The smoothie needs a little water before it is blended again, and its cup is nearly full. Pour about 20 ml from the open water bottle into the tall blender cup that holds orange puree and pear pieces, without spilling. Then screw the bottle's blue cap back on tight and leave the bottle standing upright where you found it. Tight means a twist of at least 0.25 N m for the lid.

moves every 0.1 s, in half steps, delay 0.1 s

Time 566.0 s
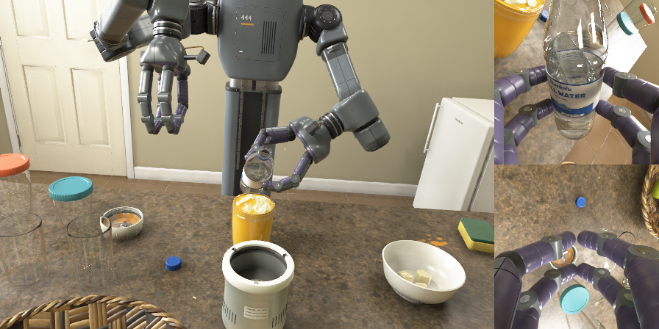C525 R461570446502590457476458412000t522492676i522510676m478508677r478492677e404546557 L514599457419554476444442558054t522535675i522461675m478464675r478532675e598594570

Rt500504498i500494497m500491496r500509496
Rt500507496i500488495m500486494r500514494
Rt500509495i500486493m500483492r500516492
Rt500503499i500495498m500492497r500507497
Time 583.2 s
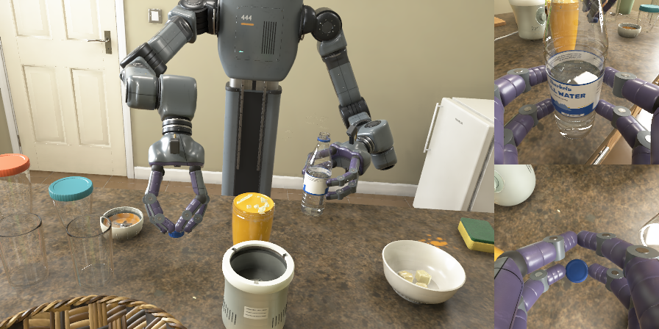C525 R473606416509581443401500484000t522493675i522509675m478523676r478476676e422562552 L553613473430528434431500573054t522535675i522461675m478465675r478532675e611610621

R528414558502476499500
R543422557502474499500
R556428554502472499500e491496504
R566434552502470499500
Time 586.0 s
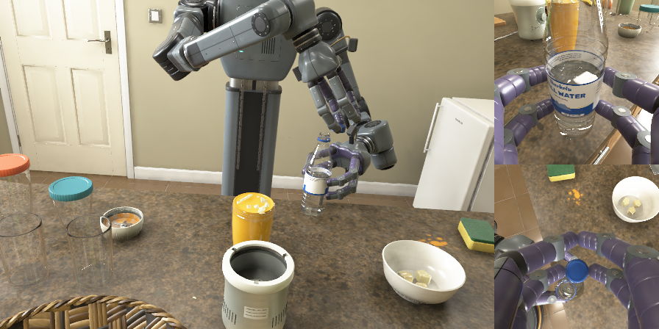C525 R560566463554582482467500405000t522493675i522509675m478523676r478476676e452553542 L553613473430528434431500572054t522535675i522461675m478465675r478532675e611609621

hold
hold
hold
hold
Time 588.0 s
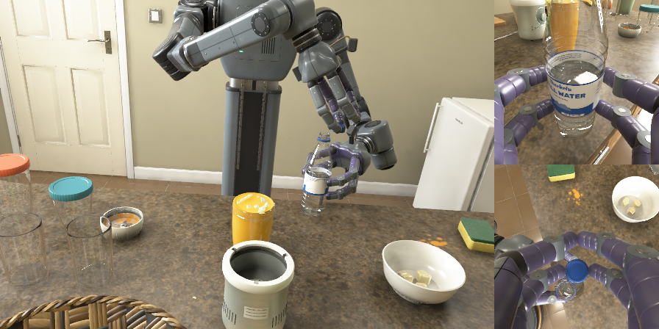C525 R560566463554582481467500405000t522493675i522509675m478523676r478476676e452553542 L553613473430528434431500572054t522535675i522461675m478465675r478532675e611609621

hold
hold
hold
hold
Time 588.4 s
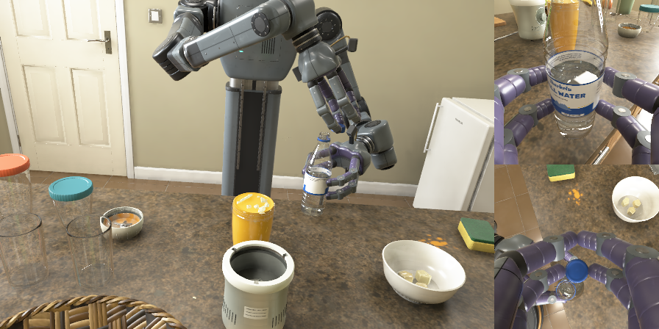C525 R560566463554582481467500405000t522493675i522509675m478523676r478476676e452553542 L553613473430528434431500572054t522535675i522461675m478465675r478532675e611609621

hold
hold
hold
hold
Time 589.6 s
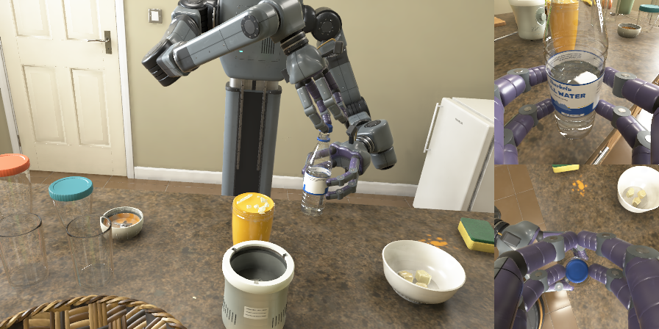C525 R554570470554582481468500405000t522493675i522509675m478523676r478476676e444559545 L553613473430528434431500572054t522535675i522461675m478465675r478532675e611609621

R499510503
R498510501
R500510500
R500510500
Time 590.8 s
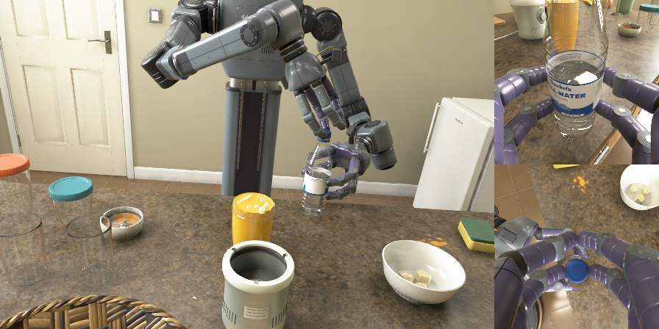C525 R554573470554582481468500405000t522493675i522509675m478523675r478476676e443560545 L553613473430528434431500572054t522535675i522461675m478465675r478532675e611609621

hold
hold
hold
hold
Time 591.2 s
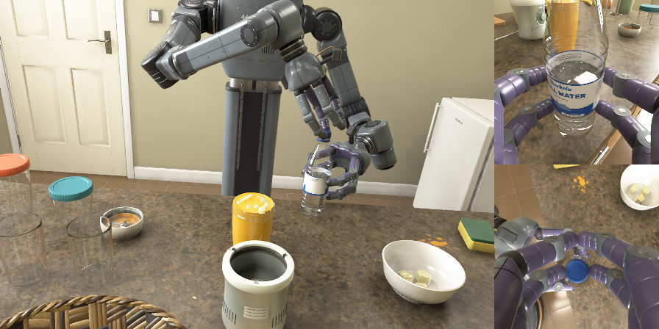C525 R554573470554582481468500405000t522493675i522509675m478523675r478477676e443560545 L553613473430528434431500572054t522535675i522461675m478465675r478532675e611609621

hold
hold
hold
hold
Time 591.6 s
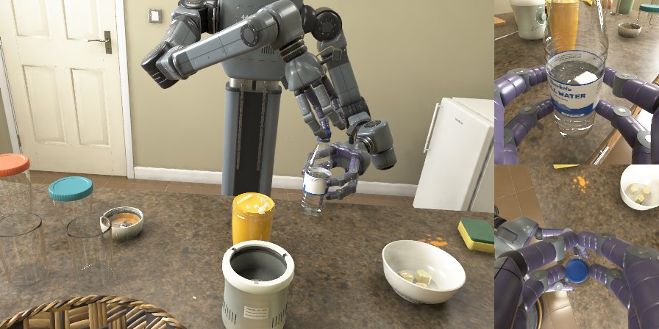C525 R554573470554582481468500405000t522493675i522509675m478523675r478477676e443560545 L553613473430528434431500572054t522535675i522461675m478465675r478532675e611609621

hold
hold
hold
hold
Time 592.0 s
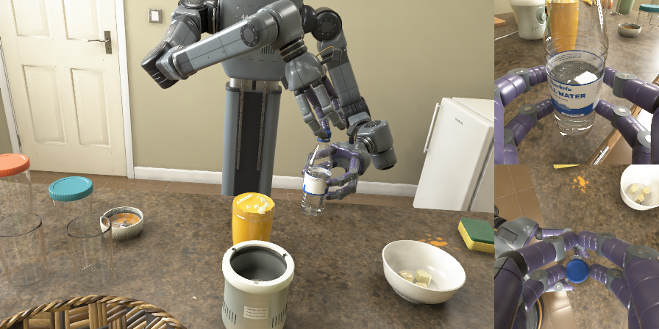C525 R554573470554582481468500405000t522493675i522509675m478523675r478477676e443560545 L553613473430528434431500572054t522535675i522461675m478465675r478532675e611609621

hold
hold
hold
hold
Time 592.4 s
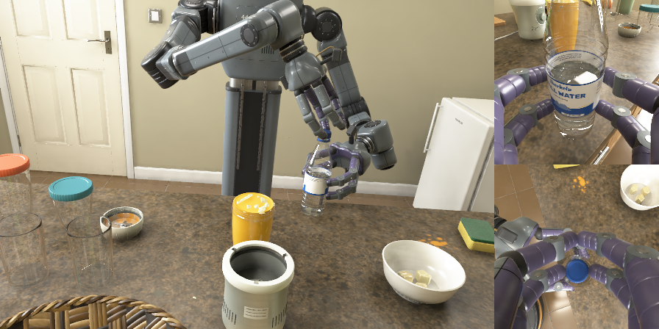C525 R554573470554582481468500405000t522493675i522509675m478523675r478477676e443560545 L553613473430528434431500572054t522535675i522461675m478465675r478532675e611609621

hold
hold
Ri500496499
Ri500497499m500496499
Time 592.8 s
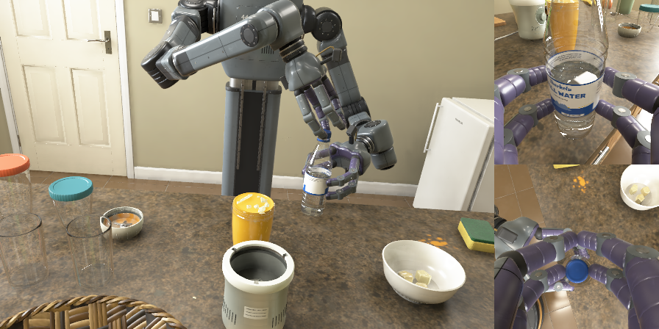C525 R554573470554582481468500405000t522493675i522509675m478523675r478477676e443560545 L553613473430528434431500572054t522535675i522461675m478465675r478532675e611609621

Rt500494501i500504500m500499500r500501500
Rt500482501i500516500m500504500r500496500
Rt500482500i500521500m500507500r500493500
Rt500483500m500507500r500493500
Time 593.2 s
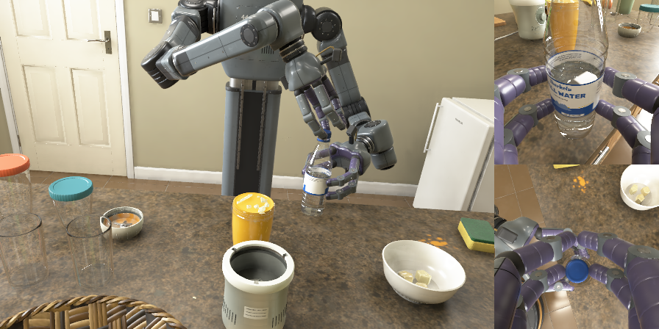C525 R554573470554582481468500405015t522482676i522517675m478525676r478475676e443560545 L553613473430528434431500572054t522535675i522461675m478465675r478532675e611609621

hold
Rm500502500r500498500
hold
hold
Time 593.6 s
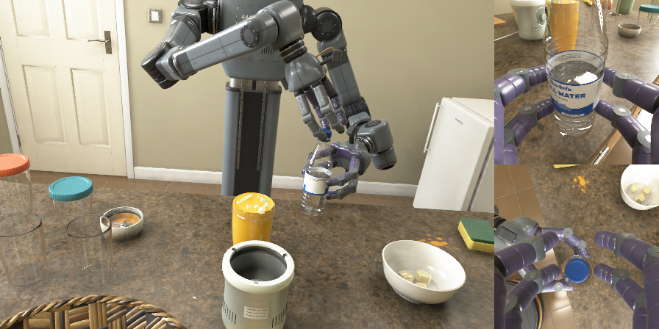C525 R554574470554582481468500405041t522470676i522530676m478531676r478469676e443560545 L553613473430528434431500572054t522535675i522461675m478465675r478532675e611609621

R498502501500498506500
R496504501502494512500
R495504504503490518500
R493508505504488522500
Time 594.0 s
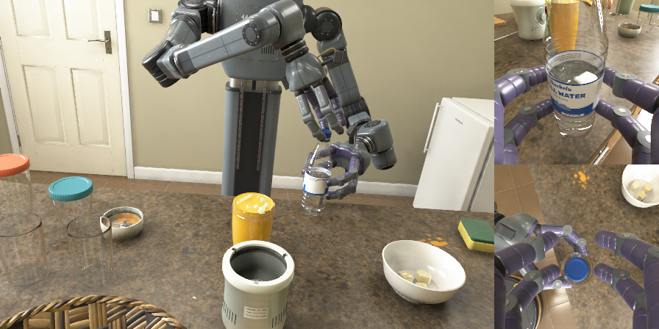C525 R554574470550585484471499404041t522470676i522530676m478531676r478469676e446557544 L553613473430528434431500572054t522535675i522461675m478465675r478532675e611609621

R493508505503486526500
R491508504505484530500
R488506502505484530500
R488504502505486530500
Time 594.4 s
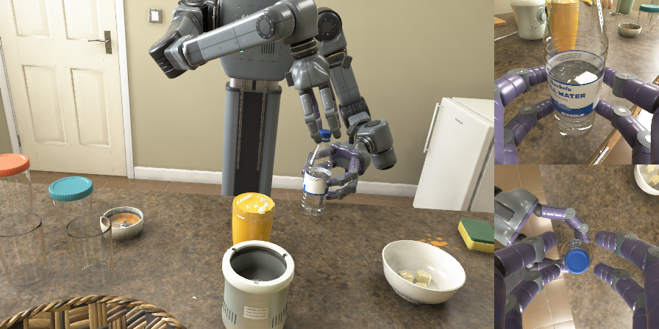C525 R551577471533594492482497402041t522470676i522530676m478531676r478469676e453548541 L553613473430528434431500572054t522535675i522461675m478465675r478532675e611609621

R485502501505486530500
R485500501505484530500
R487500500504486528500
R489498500503488525500
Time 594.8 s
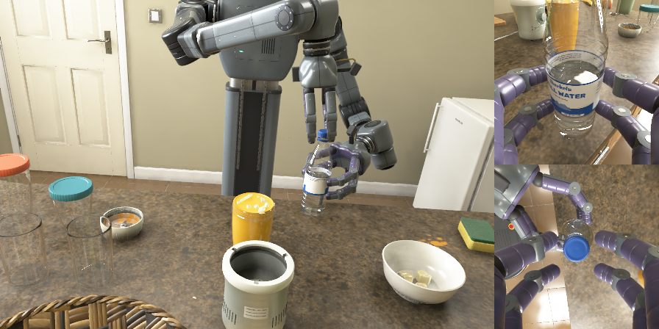C525 R547578471512599498494499400041t522470676i522530676m478531676r478469676e463538540 L553613473430528434431500572054t522535675i522461675m478465675r478532675e611609621

R491496499503490518500
R494496500502494512500
R496498501
hold
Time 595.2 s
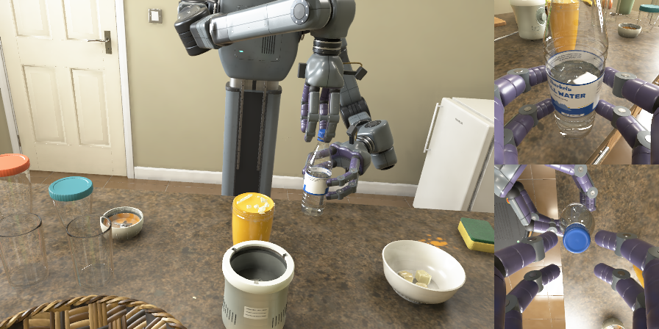C525 R546577471501600500500500400041t522470676i522530676m478531676r478469676e468534541 L553613473430528434431500572054t522535675i522461675m478465675r478532675e611609621

R498500501498500501500
hold
hold
R503498501t500505500i500496500m500496500r500504500
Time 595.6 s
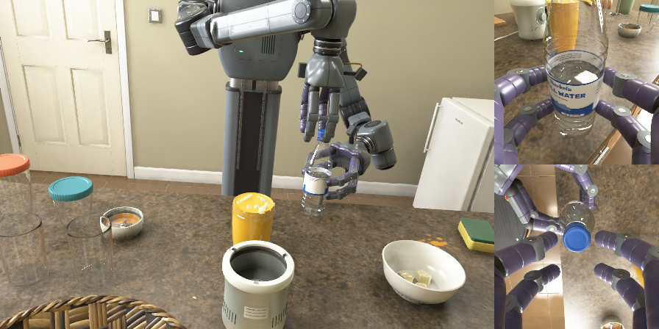C525 R545577471500600500500500400041t522470676i522530676m478531676r478469676e468534541 L553613473430528434431500572054t522535675i522461675m478465675r478532675e611609621

hold
R502500499t500505500i500496500m500496500r500504500
R502500499t500505500i500496500m500496500r500504500
Rt500505500i500496500m500496500r500504500
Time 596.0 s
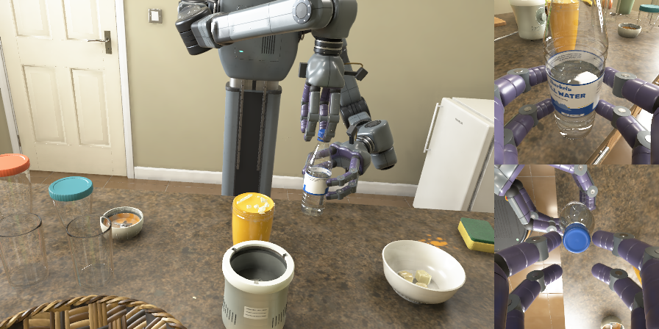C525 R546577471500600500500500400033t522475676i522527676m478527676r478473676e469534541 L553613473430528434431500572054t522535675i522461675m478465675r478532675e611609621

Rt500502500i500496500m500496500r500504500
Rt500499499i500500501m500496500r500504500
Ri500501500m500496500r500504500
Rm500496500r500504500
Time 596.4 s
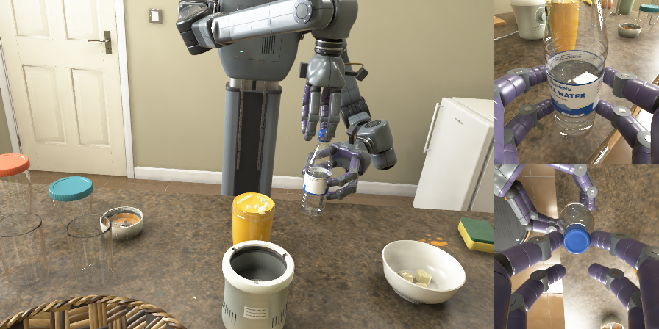C525 R546577471500600500500500400029t522476676i522525676m478522676r478478676e469534541 L553613473430528434431500572054t522535675i522461675m478465675r478532675e611609621

Rt500499500m500496500r500504500
Rm500496500r500504500
Rm500496500r500504500
Rm500496500r500504500
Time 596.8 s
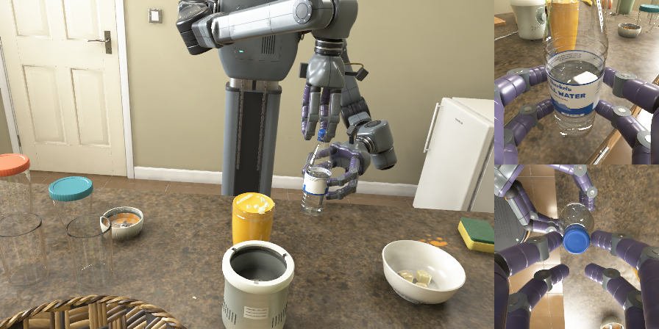C525 R546577471500600500500500400031t522475676i522526676m478518676r478482676e469534541 L553613473430528434431500572054t522535675i522461675m478465675r478532675e611609621

Rm500496500r500504500
Rm500496500r500504500
Rm500496500r500504500
Rm500496500r500504500
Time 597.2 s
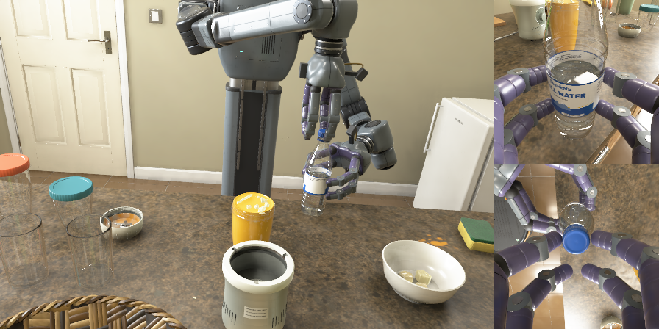C525 R546577471500600500500500400031t522475676i522526676m478513676r478487676e469534541 L553613473430528434431500572054t522535675i522461675m478465675r478532675e611609621

Rm500496500r500504500
Rm500496500r500505500
Rm500495500r500505500
Rt500502500i500496499m500497499r500503499
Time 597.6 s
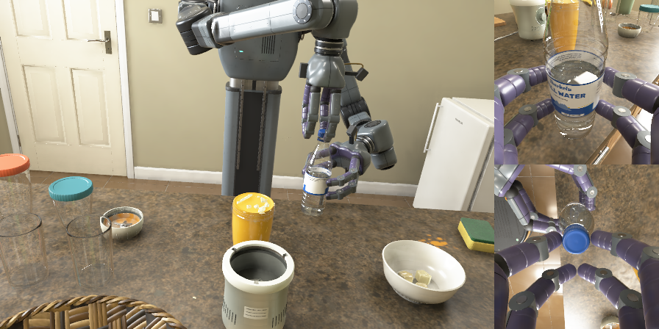C525 R546577471500600500500500400031t522475676i522526676m478509676r478491676e469534541 L553613473430528434431500572054t522535675i522461675m478465675r478532675e611609621

Rt500501500i500498500m500498500r500502500
Rt500504500i500495500m500497499r500503499
Rt500501500i500498500
Rt500509497i500486495m500485493r500515493
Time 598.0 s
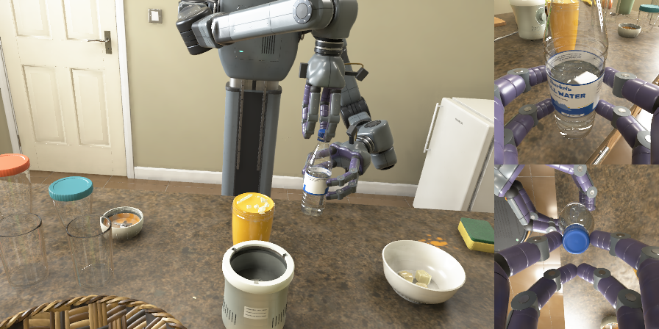C525 R546577471500600500500500400028t522476676i522524676m478508676r478492676e469534541 L553613473430528434431500572054t522535675i522461675m478465675r478532675e611609621

R499500503t500519492i500473488m500472484r500528484
R499500503500504500500t500527487i500462480m500462475r500538475
R499500503500508500500
R500498504500520500500t500526488m500463476r500537476
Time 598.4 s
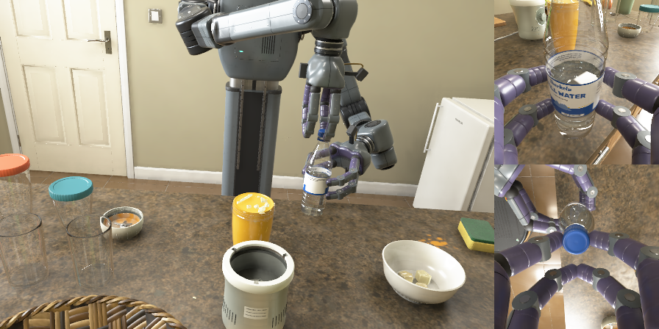C525 R546577471500600500499500400024t522478675i522522675m478507675r478494675e469534541 L553613473430528434431500573054t522535675i522461675m478465675r478532675e611609621

R500498506500536500500i500463482
R502498510500556500500e496514501
R505500513500574500500
R507500514500586500500
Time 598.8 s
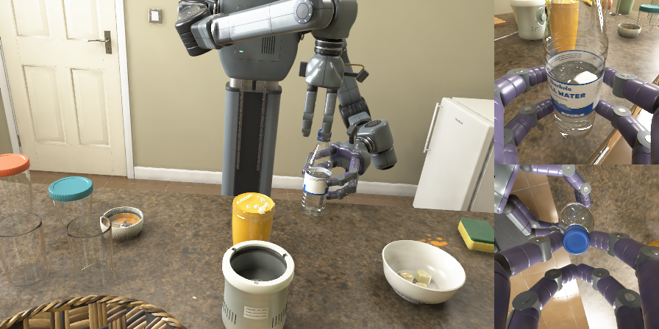C525 R546577472500600500473500404024t522478675i522522675m478506675r478494675e468535541 L553612473430528434431500573054t522535675i522461675m478465675r478532675e611610621

R510498515500594500500
R511498513500596500500
R514498510500598500500
R515500507500600500500e517510504
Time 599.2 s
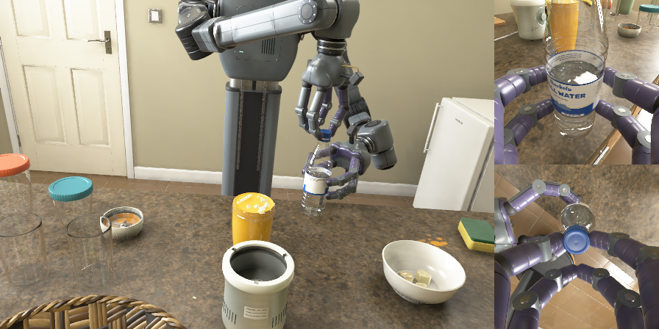C525 R548578475500600500418500443024t522478675i522522675m478506675r478494675e469537541 L553613473430528434431500573054t522535675i522461675m478465675r478532675e611610621

R517500504500600500500
R518500502500600500500
R518498497498602501500
R517498494498602501500
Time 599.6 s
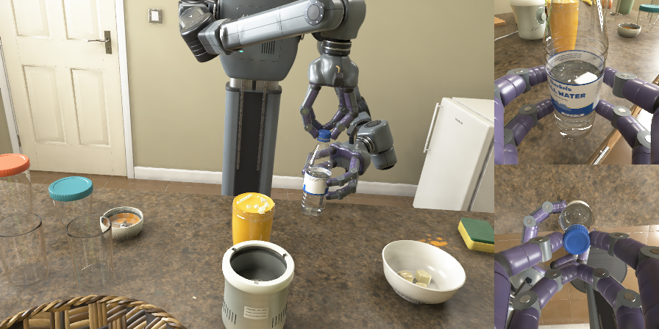C525 R552578476500600501401500515024t522478675i522522675m478506675r478494675e473538542 L553613473430528434431500573054t522535675i522461675m478465675r478532675e611609621

R516498492497602499500
R512500487499602498500
R508500486500602500500
R505498485500602500500e528494507
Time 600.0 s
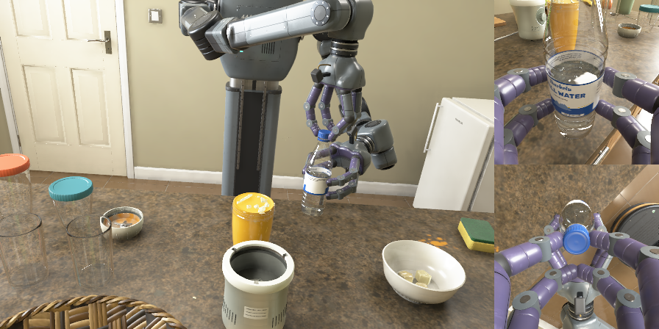C525 R555578474500600500448500585024t522478675i522522675m478506675r478494675e479535543 L553613473430528434431500573054t522535675i522461675m478465675r478532675e611609621

R504498483498600501500e519486506
R500500483498600501500
R496498484500602500500
R493500486500602500500
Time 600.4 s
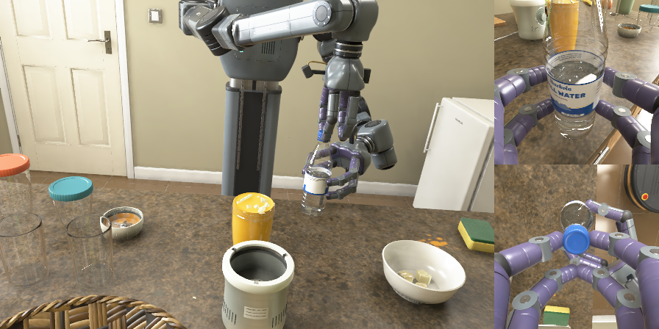C525 R556578470500600500512500599024t522478675i522522675m478506675r478494675e483533544 L553612473430528434431500573054t522535675i522461675m478465675r478532675e611609621

R490498485500602500500
R487498488500602500500
R486498490500600500500
R485500493500594500500
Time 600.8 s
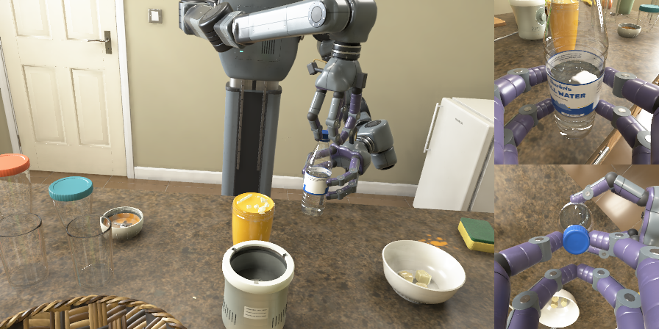C525 R554578467500600500578500563024t522478675i522522675m478506675r478494675e484531545 L553613473430528434431500573054t522535675i522461675m478464675r478532675e611610621

R484500497500586500500
R487498499500574500500
R487498500500562500500
R490498502500550500500
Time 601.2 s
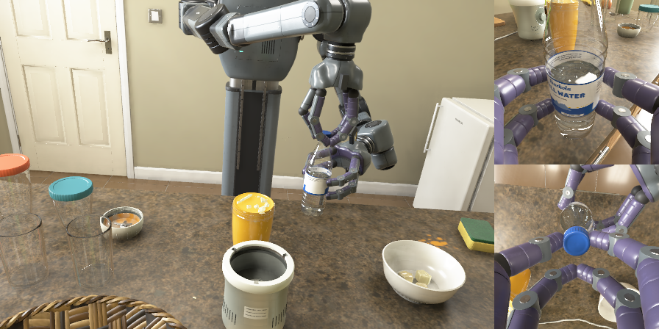C525 R551578466500600500600500498023t521479675i522521675m478506675r478494675e481533544 L553613473430528434431500573054t522535675i522461675m478464675r478532675e611609621

R492498501500542500500
R494498500500532500500
R494498502500524500500 L501498502497496499500
R496498501500520500500
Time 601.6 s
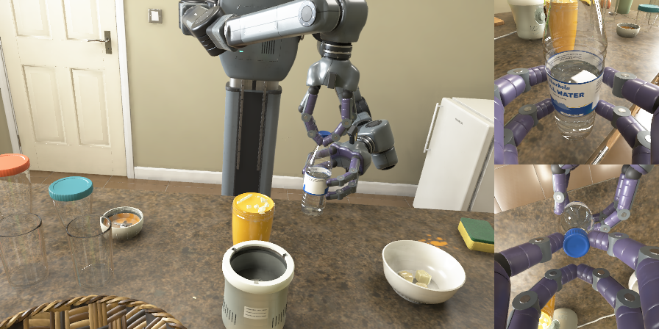C525 R549578466500600500596500471023t521479675i522521675m478506675r478494675e479534543 L553613473430528435432500573054t522534675i522461676m478464676r478532675e612609621

R498498501500516500500
hold
Ri499463482
Ri499464482
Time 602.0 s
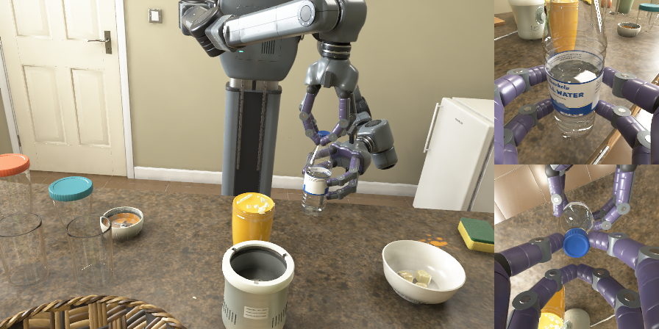C525 R549578466500600500593500464023t521479675i522521675m478506675r478494675e479534543 L553613473430528434431500573054t522534675i522461676m478464676r478532675e612609621

Ri499464482 L499498503498498501500
Ri498464482
Rt501520492i499472487m500471483r500529483
Rt501507498i500490497m500489496r500511496
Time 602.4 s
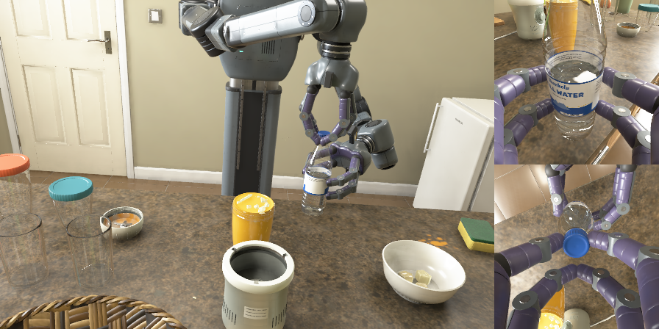C525 R549578466500600500593500464023t521478675i522521675m478506675r478494675e479534543 L553612473430528435432500573054t522534675i522460676m478464676r478532675e612609621

Rt500499500i500501500m500501500r500499500
Rt500498500i500502500m500502500r500498500
R498500501t500497499i500503499m500503499r500497499
Rt500497499i500503499m500503499r500497499 L500498500
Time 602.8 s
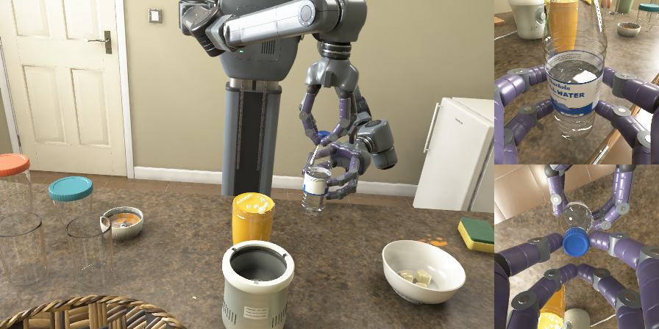C525 R549578466500600500593500464028t520476675i522523675m478509676r478492676e479534543 L553613473430528434431500573054t522534675i522461676m478464676r478532675e612609621

Rt501489500i500511500m500518500r500482500
Rt501491501i500510501m500520501r500479501
Rt501496501i500506501m500517501
Rt501502501i500500501
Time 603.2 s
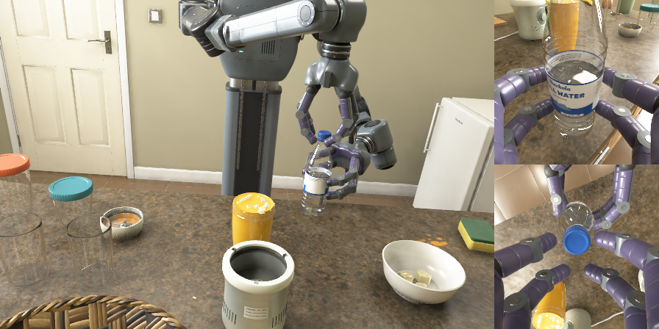C525 R549578466500600500593500463047t521466675i522533675m478525676r478475676e479534543 L553613473431528434431501572054t522534675i522461676m478464676r478532675e611610621

Rt501504501i500497501
hold
Rt500501500m500501500
hold
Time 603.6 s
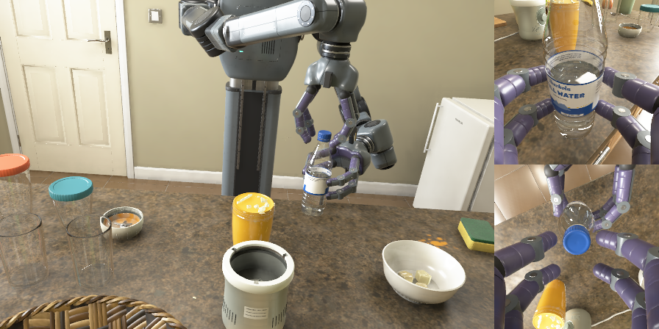C525 R549578466500600500593500463042t522470676i522531676m478530676r478470676e479534543 L553613473431528433431501572054t522534675i522461676m478464676r478532675e611610621

hold
hold
hold
R499498503
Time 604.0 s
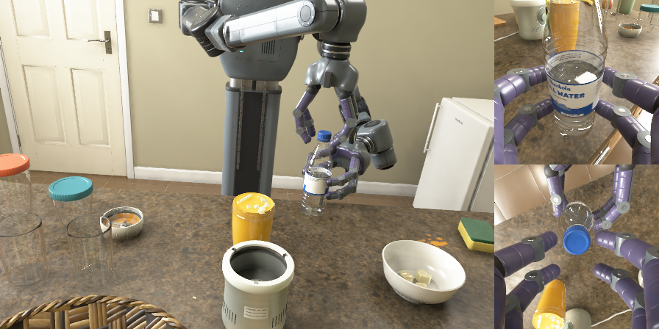C525 R549578466500600500593500463041t522470676i522530676m478531676r478470676e479534543 L553613473431528433431501572054t522534675i522461676m478464676r478532675e611610621

hold
hold
hold
R501496502t500492500i500508500m500508500r500492500 Lt500490498i500515497m500516497r500486497
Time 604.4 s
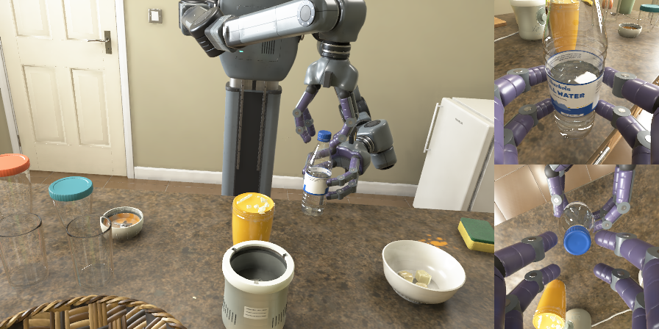C525 R549578466500600500593500463041t522470676i522530676m478531676r478470676e478534543 L553613473431528433431501572054t522534675i522461676m478464676r478532675e611610621

R501494502t500486500i500514500m500514500r500486500 Lt500499500i500501500m500501500r500499500
R500492500 Lt500501500i500499500m500499500r500501500
R500490500 Lt500502500i500498500m500498500r500502500
R501482502 Lt500503500i500497500m500497500r500503500
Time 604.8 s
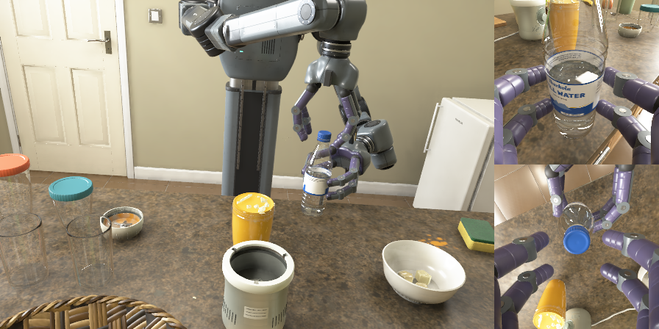C525 R549577466500600500593500463066t522457676i522543676m478543676r478457676e479533543 L553613473431528433431501572060t522537676i522458676m478462676r478534676e611610621

R497472503 Lt500507500i500493500m500493500r500510500
R489456504497498499500 Lt500518500i500484500m500484500r500520500
R478446504495494498500 L501502502t500514500i500488500m500487500r500517500
R462452508490490495500 L505500507i500495500r500510500
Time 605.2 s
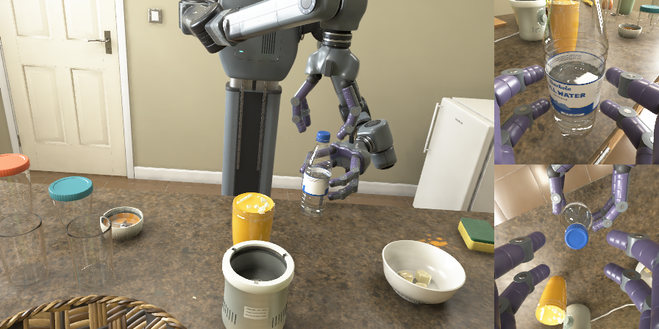C525 R548571467500600499593499463069t522456676i522544676m478544676r478456676e478531543 L553612473431528433431501572075t522545676i522451676m478455676r478543676e611610621

R449464513485488495500e411526484 L509496512
R438474517483486496500e393522489 L515492518
R429474520481482494500e387524495 L528486530
R425472522481480494500e384524505 L543480541
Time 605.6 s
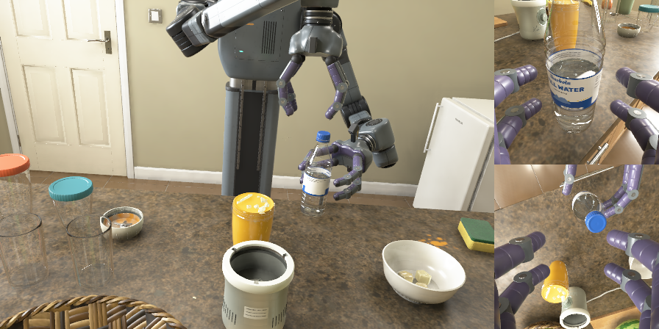C525 R537562469505599486596492474069t522456676i522544676m478544676r478456676e453537540 L556611476431528433431501572089t522554676i522446676m478447676r478553676e613609626

R430472520481482494500e402522511 L553470551e520488548
R444478517485486495500 L554464552e518484549
R459484511490488497500 L549464546e518482542
R474492505493492498500 L539470537e514486533
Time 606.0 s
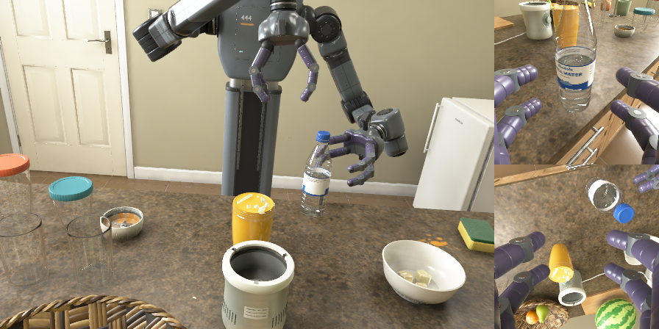C525 R524557472511596474598485487069t522456676i522544676m478544676r478456676e438541542 L566606486431528433431501572089t522554676i522446676m478447676r478553676e617606634

R488496502 L529478527e509490524
L519484516
L509492507
hold
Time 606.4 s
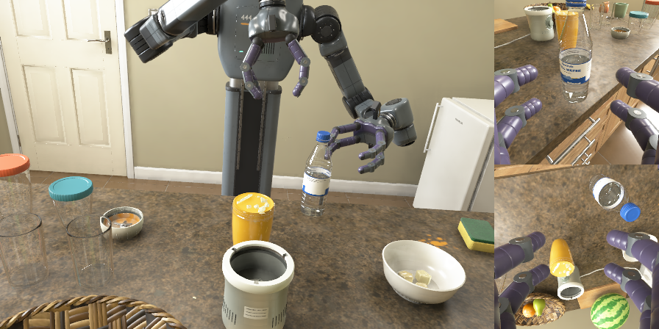C525 R521555473513595472598484491069t522456676i522544676m478544676r478456676e433542543 L573600492431528433431501572089t522554676i522446676m478447676r478553676e619604640

hold
hold
hold
hold
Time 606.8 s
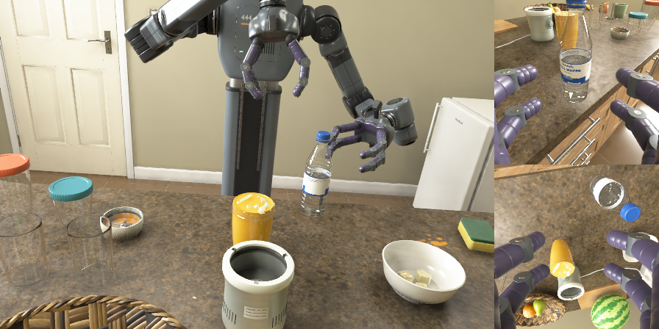C525 R521556473513595472598484491069t522456676i522544676m478544676r478456676e433542543 L573600492431528433431501572089t522554676i522446676m478447676r478553676e619604640

hold
hold
hold
hold
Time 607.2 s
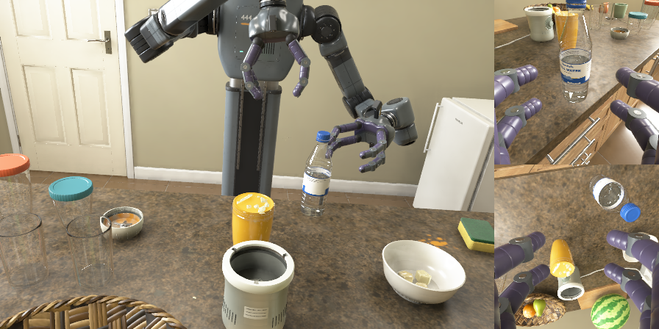C525 R521556473513595472598484491069t522456676i522544676m478544676r478456676e433542543 L573600493431528433431501572089t522554676i522446676m478447676r478553676e619604640

hold
hold
hold
hold
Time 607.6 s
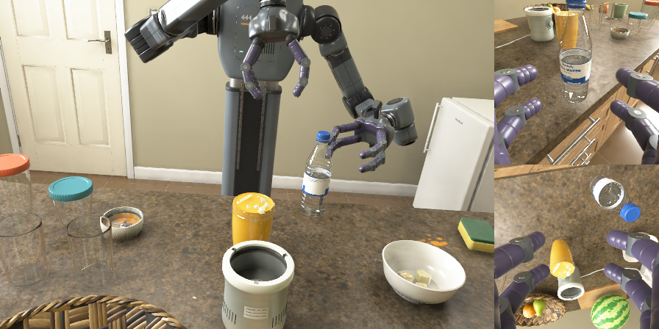C525 R521555473513595472598484491069t522456676i522544676m478544676r478456676e433542543 L573600493431528433431501572089t522554676i522446676m478447676r478553676e619604640

hold
hold
hold
hold
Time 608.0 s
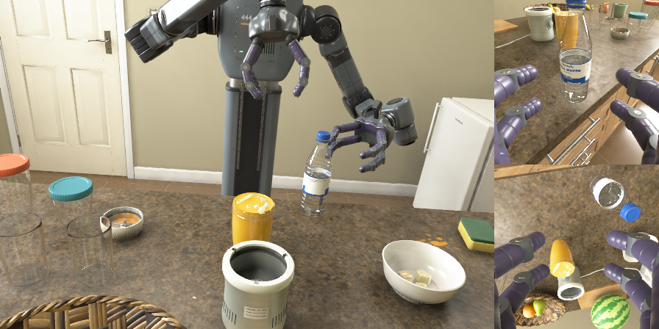C525 R521555473513595472598484491069t522456676i522544676m478544676r478456676e433542543 L573600493431528433431501572089t522554676i522446676m478447676r478553676e619604640

done
